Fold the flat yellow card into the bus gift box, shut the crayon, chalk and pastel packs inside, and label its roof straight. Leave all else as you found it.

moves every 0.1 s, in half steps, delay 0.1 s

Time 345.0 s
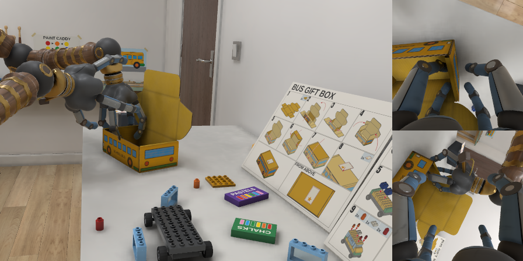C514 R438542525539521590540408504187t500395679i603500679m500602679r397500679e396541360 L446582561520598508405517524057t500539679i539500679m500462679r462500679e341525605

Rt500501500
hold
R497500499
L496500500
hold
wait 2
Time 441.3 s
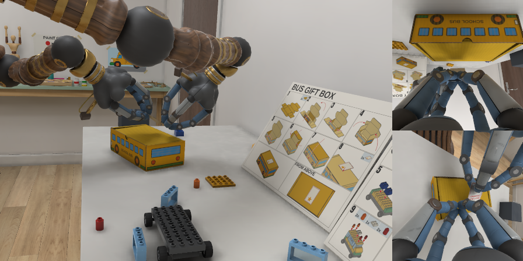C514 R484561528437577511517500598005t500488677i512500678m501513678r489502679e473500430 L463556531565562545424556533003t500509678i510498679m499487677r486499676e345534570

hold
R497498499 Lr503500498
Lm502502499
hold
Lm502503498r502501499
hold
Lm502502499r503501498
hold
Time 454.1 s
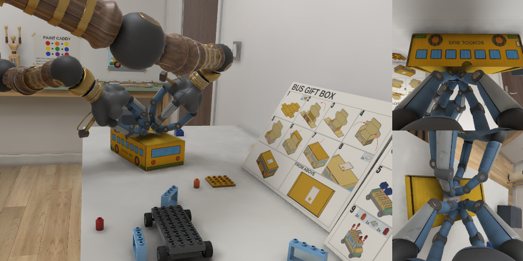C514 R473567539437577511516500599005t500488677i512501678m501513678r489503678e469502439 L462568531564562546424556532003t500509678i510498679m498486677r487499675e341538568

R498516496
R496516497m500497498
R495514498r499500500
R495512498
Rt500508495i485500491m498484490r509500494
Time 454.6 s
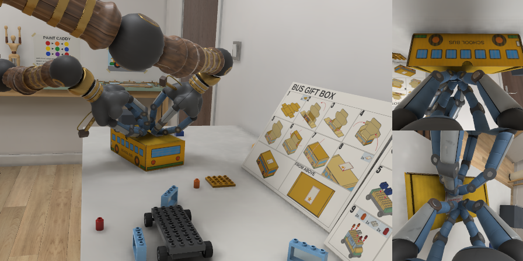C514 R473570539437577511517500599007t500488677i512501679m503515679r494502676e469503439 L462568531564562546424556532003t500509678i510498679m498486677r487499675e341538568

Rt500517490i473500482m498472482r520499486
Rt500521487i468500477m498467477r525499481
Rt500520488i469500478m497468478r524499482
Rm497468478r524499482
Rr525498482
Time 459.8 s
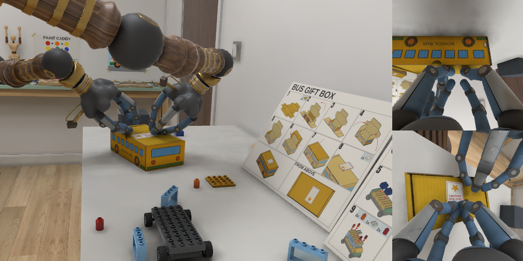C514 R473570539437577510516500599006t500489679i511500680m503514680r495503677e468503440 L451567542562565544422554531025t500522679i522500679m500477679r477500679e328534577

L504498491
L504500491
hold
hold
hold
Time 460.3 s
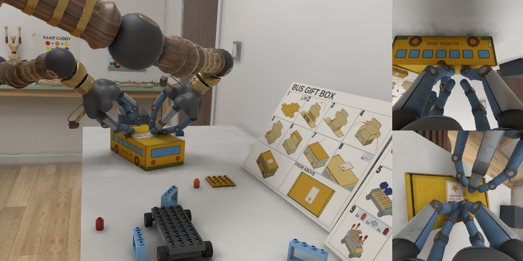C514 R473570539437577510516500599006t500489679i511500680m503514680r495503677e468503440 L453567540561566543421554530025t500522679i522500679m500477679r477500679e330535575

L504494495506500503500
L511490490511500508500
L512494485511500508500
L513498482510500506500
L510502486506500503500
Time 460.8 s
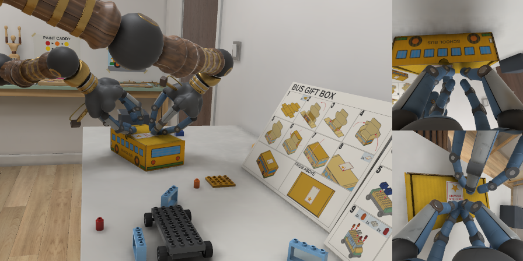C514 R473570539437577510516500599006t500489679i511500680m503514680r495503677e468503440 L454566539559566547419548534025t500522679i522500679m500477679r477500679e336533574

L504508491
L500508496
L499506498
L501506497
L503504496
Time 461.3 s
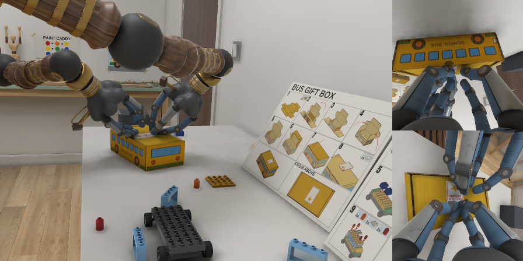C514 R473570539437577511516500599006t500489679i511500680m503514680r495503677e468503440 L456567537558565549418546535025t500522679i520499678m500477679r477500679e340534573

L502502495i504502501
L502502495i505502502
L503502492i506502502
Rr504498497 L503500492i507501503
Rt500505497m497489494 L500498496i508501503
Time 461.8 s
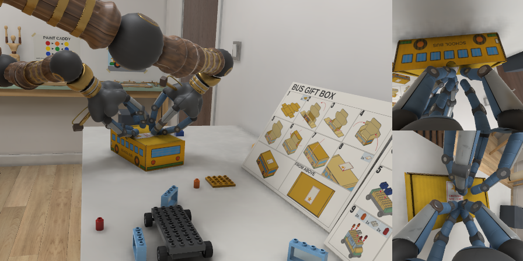C514 R473570539437577510516500599006t500489679i511500680m503514680r495503677e468503440 L457568536558565549418546535025t500522679i518500677m500477679r477500679e341534572

Rr504498498 L499496498i508501503
Rr504498498 L499492498i507501503
Rm497488494 L496486497
L486484498
L474484502i498500499
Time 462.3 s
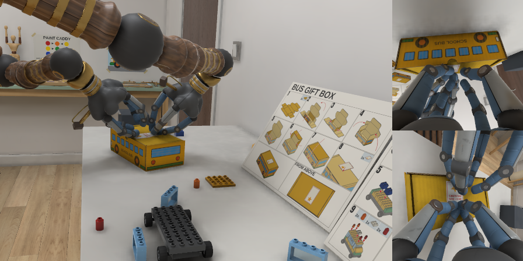C514 R473570539437577511516500599006t500488678i511500680m503514680r495502677e468503440 L457566535558565549418546535025t500522679i526501680m500477679r477500679e342534572

L462488504i496499498e478494514
L455492505
L469496505
L486500503
Li499500500
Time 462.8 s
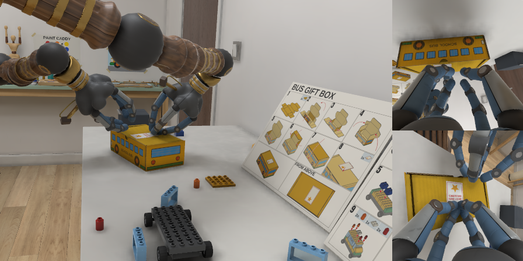C514 R473570539437577511517500599006t500488678i511500680m503514680r495502677e468503440 L448563536558565549419546535025t500522679i523500679m500477679r477500679e335533575

hold
hold
hold
L519502501498500505500
L538506503494500510500
L539508502494500510500
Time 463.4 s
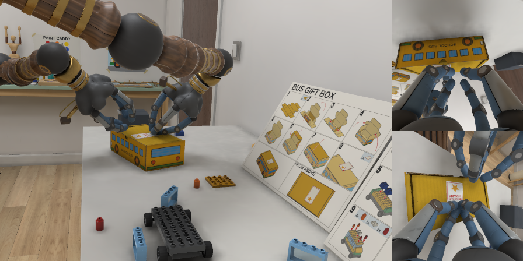C514 R473570539437577511517500599006t500488678i511500680m503514680r495502677e468503440 L449564537557567549418545535025t500522679i522500679m500477679r477500679e337533575

L530508500495500507500
L517510498
L506514499
L501516497
L499512498
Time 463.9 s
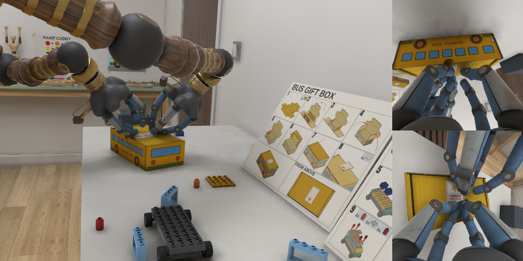C514 R473570539437577511517500599006t500488678i511500680m503514680r495502677e468503440 L456567537553572546415541533025t500522679i522500679m500477679r477500679e342533572

L500508496
L502504495i503502501
L503504494t500501500i505502502
L505504493i506502502
L504504491i507501503
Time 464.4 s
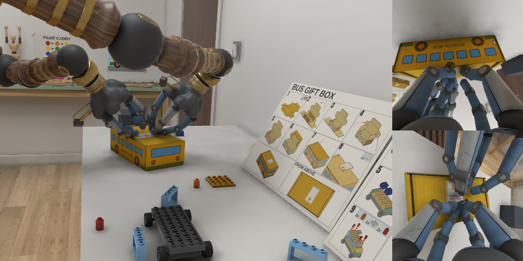C514 R473570539437577511516500599006t500488678i511500680m503514680r495502677e468503440 L457568536553572546415542533024t500521679i518500677m500477679r477500679e342534571

L503504492i508501503
Lt500502501i509501504
Li510501504
L500504496i511501504
Lt500502501i512501504
L500502496t500502501
L498498496i513502504
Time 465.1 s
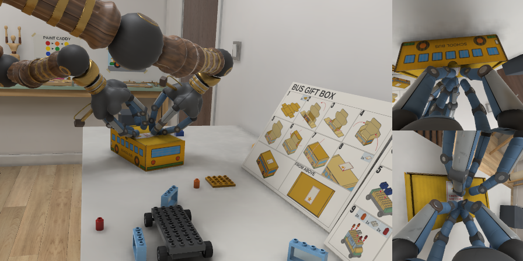C514 R473570539437577511516500599006t500488678i511500680m504514680r495502677e468503440 L457568535553571546415542533025t500522679i519500677m500477679r477500679e343534571

L498494496i513502505
L499488498e507492505
L496482497t500499500e506490508
L484480499
L470482502i497499498
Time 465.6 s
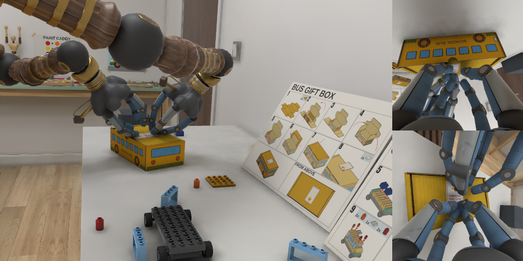C514 R473570539437577511516500599006t500488678i511500680m504514680r495502677e468503440 L457565535553571546415542533026t500523679i531501682m500477679r477500679e344533572

L459486503i492499497
L455492505i492499497
L469498505i494499498
hold
L499500498
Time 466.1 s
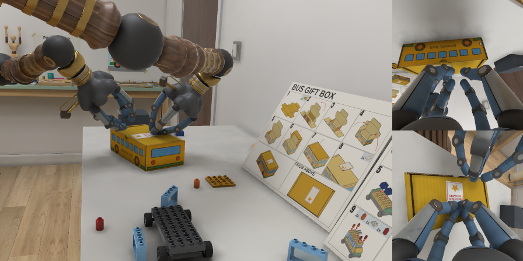C514 R473570539437577511517500599006t500488678i511500680m503514680r495502677e468503440 L448563536553571546415542533025t500522679i523500679m500477679r477500679e337533574

hold
hold
R495498498 L470480525490498498500t500503499i503500500m500497499r498500500
R495486498499500498500r504498498 L442462553479498499500t500502499i502500500m500498499e412492535
R492476497499500494500t500504498i494500496m497491495r501498499 L434456568476498506500t500508500i508500500m500492500r493500500e412480539
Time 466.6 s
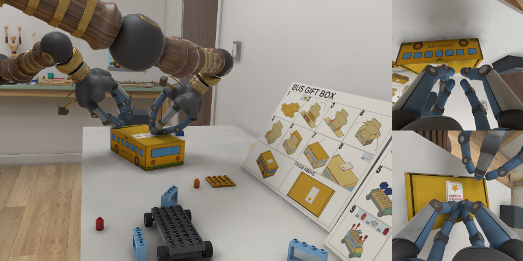C514 R473570539437577510517500599006t500488679i511500680m503514680r495502677e468503440 L444560540553573543415544530027t500524679i523500679m500477679r477500679e333533575

R491474496499500485500t500500499i500500498m497497497r495498501 L440456572479498516500t500509500i509500500m500491500r491500500
R490484494495500469500t500497500i505501499m497501499r490498502 L450458573481500524500
R486492494493500456500t500497500m497501499 L456460575479500529500
R484496495492500450500 L453460579479500529500e484456533
R483498493491500448500 L457464572481500528500e488456533
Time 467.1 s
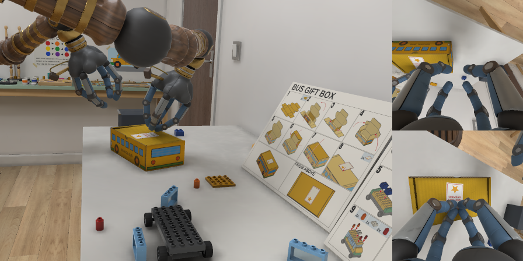C514 R471566538460592507517500599010t500485679i515500678m500515679r486500679e472500432 L429550560537589526408532522046t500533679i533500679m500468678r468500679e317526585

R481496494491500448500m500501500 L471476544489498517500e498470522
R484500495492500450500e508464516 L491490514e504490507
R491510496495500469500e501480515
R496520497e495502512
R498524496
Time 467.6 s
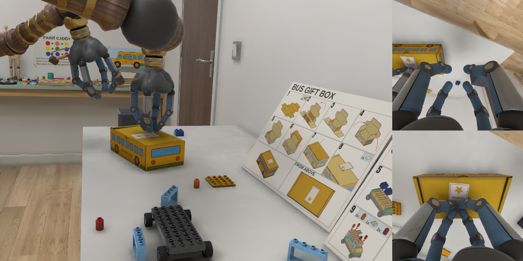C514 R469568537499600500517500599012t500484679i516500679m500516679r485500679e476493432 L423546568528594520405525519046t500533679i533500679m500467678r467500679e315520589

R498520496
R498514496
R498516496
Rr498500501
hold
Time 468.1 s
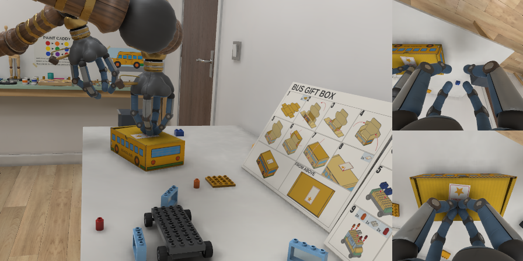C514 R469570537499600501517500599011t500484679i516500679m500515678r485500678e475494432 L423546568528594520405524519046t500533679i533500679m500467678r467500679e315520589

hold
Rm499502501
Rr497501501
hold
Rr497501502
R498514496m499502502
R498504496r497501502
R495492496r496501502
R486484490m499503502
R475480482m500501501r499500501
R468486478m500499499r501499499
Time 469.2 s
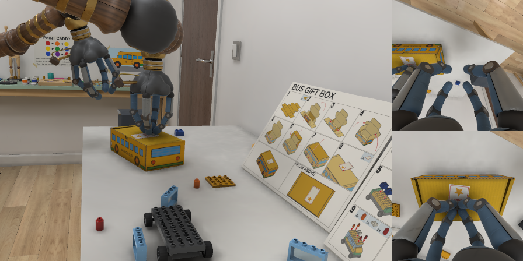C514 R468568537499600500517500599013t500484679i516500679m499517680r482501680e475494432 L424546568528594520405524519046t500533679i533500679m500467678r467500679e315520589

R468496478m501499499r502499499e502504490
R476508483m501499499e501504493
R486516490
R493518495r501500500
R498516496
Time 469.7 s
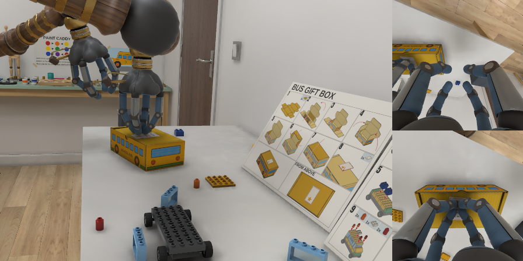C514 R461569532499600500517500599012t500484679i516500679m500516679r484500679e476495428 L423546568528594520405524519046t500533679i533500679m500467678r467500679e315520589

R499512498
R498514496
hold
Rm499501501r499501501
hold
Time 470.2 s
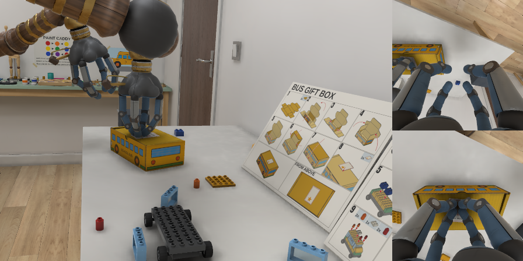C514 R461570532499600501517499599011t500484679i516500679m501515678r485499678e476496428 L423546568528594520405524519046t500533679i533500679m500467678r467500679e315520589

Rm498501501r498501501
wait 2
Rm498502501r497502501
Rr497502502
hold
R498510496
R498500496
R500484496t500497500i503500500m498505502r493502502
R501454488t500491499i509500500m498512501r486501501 L498498496
R501430477t500487500i514500501m500514500r486499500e515468485
R506434452t500489500i512500500m501510499r490499499e521470462
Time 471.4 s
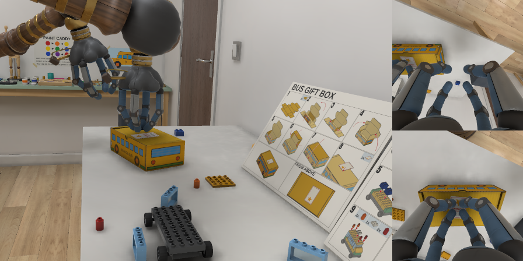C514 R461564531499600500517500599023t500479678i520500678m498522679r477501679e476495427 L424546568528594520405524519046t500533679i533500679m500467678r467500679e315520589

R509450427r496499500e520482440
R513458417m501502500e518488427
R515460416e516488426
R512462415
R510460416
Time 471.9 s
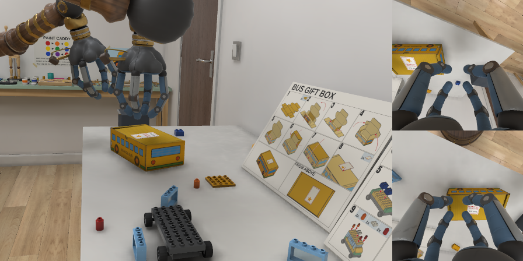C514 R464550511499600501517499599040t500470679i530500678m500530679r470500679e482489410 L423546568528594520405524519046t500533679i533500679m500467678r467500679e315520589

R512460419
R511464426e505484436
R506478452
R503492480
R500498496
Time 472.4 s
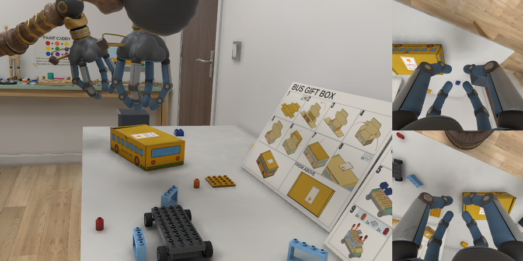C514 R467542493499600501517499599040t500470679i530500678m500530679r470500679e484486391 L423546567528594520405524519046t500533679i533500679m500467678r467500679e315520589

hold
hold
hold
hold
hold
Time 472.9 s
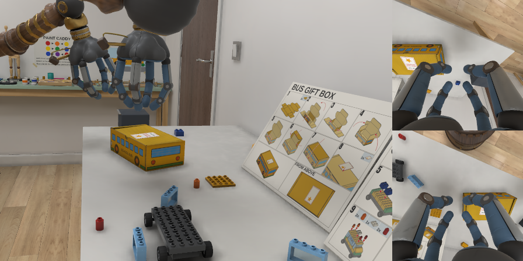C514 R467542493498600500517500599040t500470679i530500678m500530679r470500679e484486391 L423546568528594520405524519046t500533679i533500679m500467678r467500679e315520589

hold
hold
hold
hold
hold
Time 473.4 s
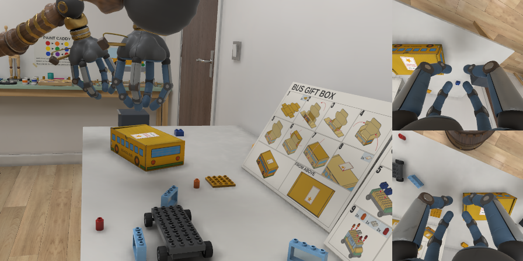C514 R467542493498600500517500599040t500470679i530500678m500530679r470500679e484486391 L423546568528594520405524519046t500533679i533500679m500467678r467500679e315520589

done
